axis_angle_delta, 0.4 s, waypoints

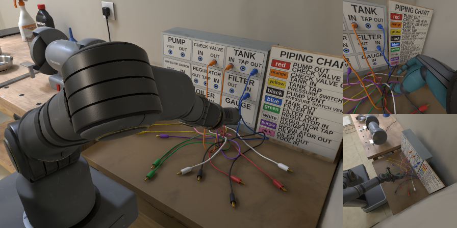R 487 -141 139, 52 41 -75, 67 -74 7, 17, tips 12 19 104, 13 60 105, 6 37 62. Base. Camera -118 -407 550, 69 51 -51, 59 -81 -1

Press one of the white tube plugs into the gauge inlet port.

position: -2.9 0.5 -2.1; rotation: 0.07 -0.06 1.00 34.3; gripper: 1.7; thumb: 0.0 0.0 0.0; middle: 0.0 0.0 0.0
base: 0.0 0.0 0.0
